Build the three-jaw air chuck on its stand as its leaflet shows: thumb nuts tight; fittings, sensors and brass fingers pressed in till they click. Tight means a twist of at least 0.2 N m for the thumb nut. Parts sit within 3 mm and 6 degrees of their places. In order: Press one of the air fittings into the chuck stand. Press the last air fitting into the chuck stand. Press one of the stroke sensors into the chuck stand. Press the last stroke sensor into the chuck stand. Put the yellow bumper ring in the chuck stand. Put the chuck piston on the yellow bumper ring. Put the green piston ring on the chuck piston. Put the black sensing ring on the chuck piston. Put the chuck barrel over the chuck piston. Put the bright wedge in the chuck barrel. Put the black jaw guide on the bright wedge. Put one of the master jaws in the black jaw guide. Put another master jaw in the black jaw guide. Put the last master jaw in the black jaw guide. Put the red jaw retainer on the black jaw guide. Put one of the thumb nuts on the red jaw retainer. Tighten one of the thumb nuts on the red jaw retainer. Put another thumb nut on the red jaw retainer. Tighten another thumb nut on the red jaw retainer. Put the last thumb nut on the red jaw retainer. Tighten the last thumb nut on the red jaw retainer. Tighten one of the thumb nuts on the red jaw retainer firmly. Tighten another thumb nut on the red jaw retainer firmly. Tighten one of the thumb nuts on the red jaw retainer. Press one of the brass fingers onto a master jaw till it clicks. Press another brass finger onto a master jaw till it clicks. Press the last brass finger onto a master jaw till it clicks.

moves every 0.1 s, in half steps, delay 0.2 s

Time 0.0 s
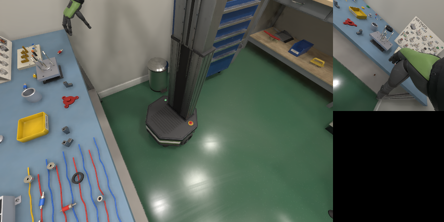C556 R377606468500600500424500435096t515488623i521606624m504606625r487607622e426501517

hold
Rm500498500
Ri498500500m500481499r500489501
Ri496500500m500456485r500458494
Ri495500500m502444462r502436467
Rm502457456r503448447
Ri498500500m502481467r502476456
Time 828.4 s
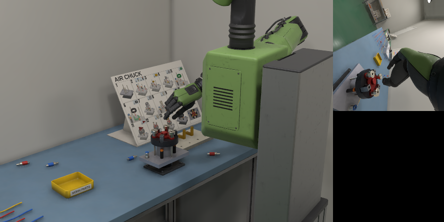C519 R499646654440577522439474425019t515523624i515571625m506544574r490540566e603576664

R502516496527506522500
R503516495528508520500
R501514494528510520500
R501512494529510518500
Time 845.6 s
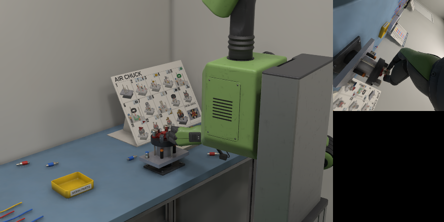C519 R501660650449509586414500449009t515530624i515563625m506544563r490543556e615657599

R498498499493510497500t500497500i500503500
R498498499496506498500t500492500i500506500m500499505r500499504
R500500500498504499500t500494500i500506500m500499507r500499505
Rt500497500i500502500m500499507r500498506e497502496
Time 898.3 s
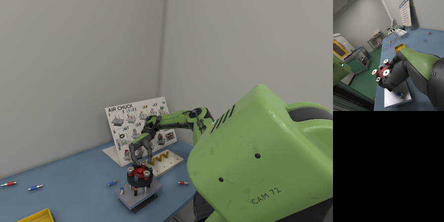C520 R488614407540547421411500454019t515523624i515571625m507543574r490540566e538567412

R495498496512472508500i500499500
R497498496508470506500
R497498496505470504500
R497498496504470502500e445488485
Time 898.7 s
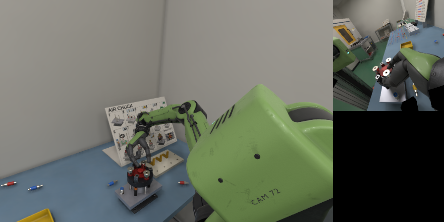C520 R488614407551555434421500439020t515523624i515572626m507543574r490540566e530562411

R497498496502468501500
R497498496500474500500
hold
R500500500
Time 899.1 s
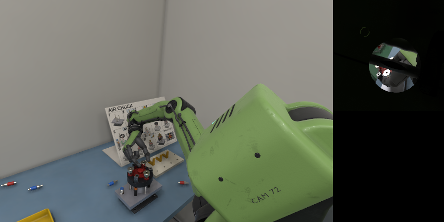C520 R488614407564557448437500423019t515523624i515571626m507543574r490540566e518559408

hold
Rt500503500i500493499
hold
Rt500503501i500493500
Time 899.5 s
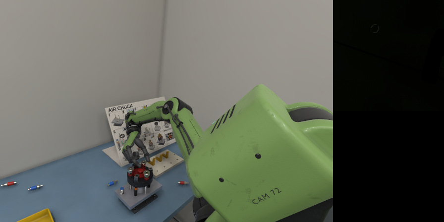C520 R488614407565556449439500421019t515523624i515571626m507543574r490540566e515559407

Rt500503500i500495500
Rt500503500i500501500
Rt500505500
R500500500
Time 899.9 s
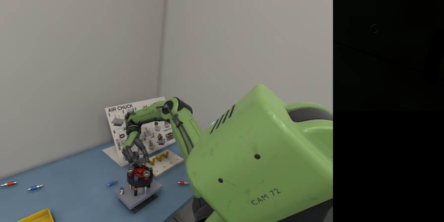C520 R488614407565556449438500421012t515527624i515565626m507543574r490540566e516559407

Rt500504500
Rt501514495i502483495m500500499r500500499
Rt503530487i506468486m500500497r500500497
Rt506541478i509458477
Rt505541478m500500497r500500497
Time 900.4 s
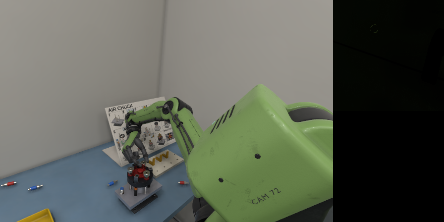C520 R488614407565557449438500421009t515530624i515566625m507543574r490540566e516559407

Rm500500497r500500497
Rm500500497
Rm500500497r500500497
hold
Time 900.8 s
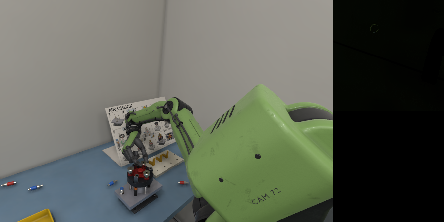C520 R488614407565556449438500421007t516532624i515564625m507543570r490540562e516559407

Rm500500497r500501497
hold
Rm500500497r500501498
hold
Rm500501498r500501498
R500500500500504500500
R500500500502514501500
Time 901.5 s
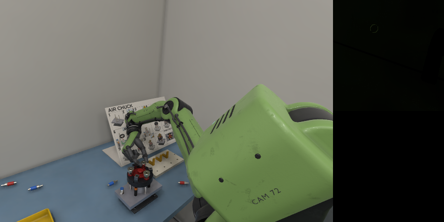C520 R488614407565557449438500421007t516532624i515564625m507543565r490541557e516559407

R502500501502522501500
R502500501500524500500
R500500500498518499500
hold
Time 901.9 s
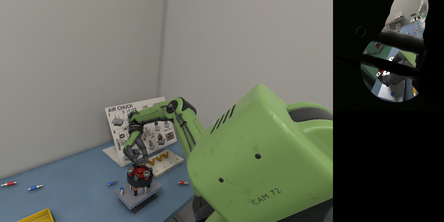C520 R488614407560557444432500427007t515532623i515564625m507544563r490542556e520559408

hold
R500500500499512497500
R501500503497520496500
R500502500496516498500
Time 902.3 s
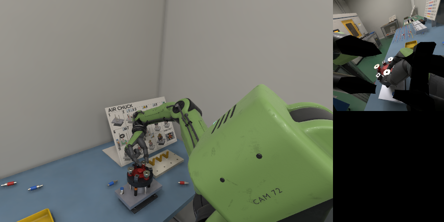C520 R488614407556557439426500432007t514533623i515564625m507544563r490542556e524560409

R498502499t509538480i509458476m500501499r500501500
hold
hold
R498500499496512498500
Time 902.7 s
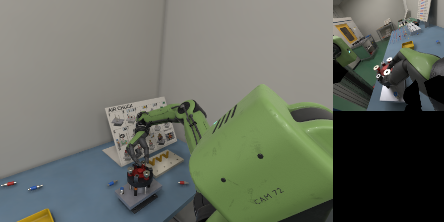C520 R489614407551554433421500439007t513533623i515565625m507545563r490542556e529562411

R500502500494520495500
hold
R499502497498506499500
hold
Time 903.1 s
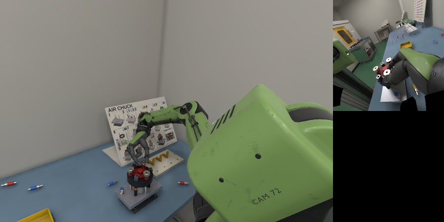C520 R488614407547552429417500445007t513533623i515565625m507545563r490543556e532563411

hold
R500502496496508498500t504521492i504477491
R502502496494516495500t500499500i500499500
R504502497491516496500t500499500i500502500
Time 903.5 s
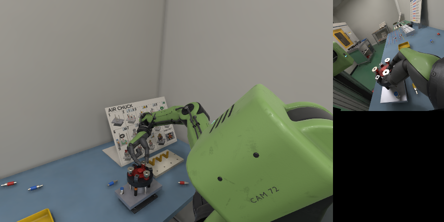C520 R488614408546552428415500447007t514533623i515564625m507545563r490543556e533564412

R502502496491514496500t500498500i500503500
R501504498493510497500t501497500i500503500
R501502498496506498500t501493500i500506500m500499503r500499502
Rt501492500m500499506r500499505
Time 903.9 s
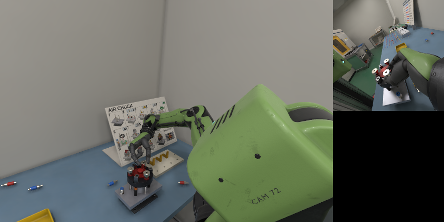C520 R488614408539546421410500456011t513530623i515566625m507545562r490543556e538567413

Rt501495501i500503500r500499506
Rm499500506r500499505
Ri500503501m499500506r500499505
Rt500501500m499499505r500499504
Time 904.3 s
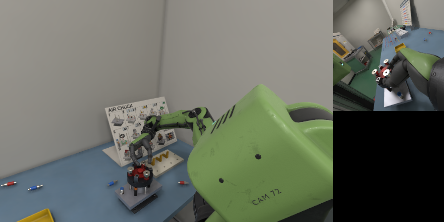C520 R488614407537545419409500458020t515522624i515570625m507544568r490542561e539568413

hold
R498496499i499503501
R498484499m500500501e500484500
R498466499i499502500r500500501e500466500
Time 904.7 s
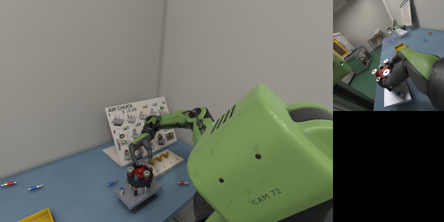C520 R488614407537545419409500458020t515523624i516571625m506543573r490541565e540568413

R501452498i500498499e500456500
R501446498i500497499e502454501
R501448498e502454501
R501458498e500456500
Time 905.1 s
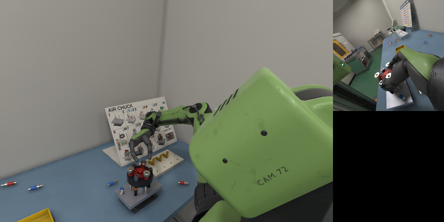C520 R488608407537545419409500458021t515523624i515573626m506543574r490540566e539562413

R501474498e500468500
hold
hold
hold
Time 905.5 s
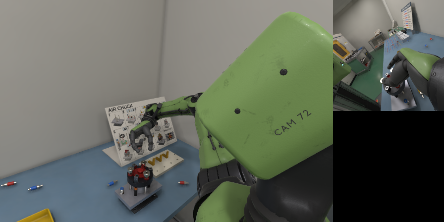C520 R488599407537545419409500458020t515523624i515571625m506543574r490541566e539553413

hold
hold
R501512498
R500526500502502501500
R500540500504504502500
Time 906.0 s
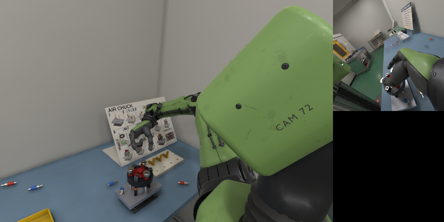C520 R488599407537545419409500458020t515523624i515571625m506543574r490541566e539553413

R500544500505504503500
R503544499505506503500
R501538498502508501500
R500532500500510500500
